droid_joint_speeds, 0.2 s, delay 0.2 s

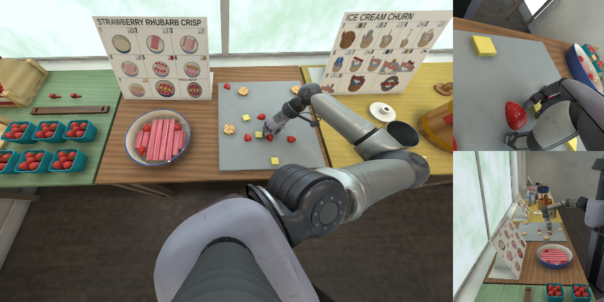R joints 126 111 44 112 -69 -80 -86, 299 -327 26, 0 0 -100, 4 100 0, 27, tips 13 12 105, 13 66 105, 5 37 63, -8 34 56. Torso joints 711. Base. Head -26 67. Camera 102 -28 579, 35 -17 -92, -44 -90 0

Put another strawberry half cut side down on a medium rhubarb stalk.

[0.00, 0.00, 0.00, 0.00, 0.00, 0.00, 0.00, 0.88, -0.001, 0.025, 0.000, 0.000, -0.021, 0.000, 0.000, 0.000, 0.000, 0.000, 0.000, 0.000, 0.000, 0.000, 0.000, 0.00, 0.00, 0.00]
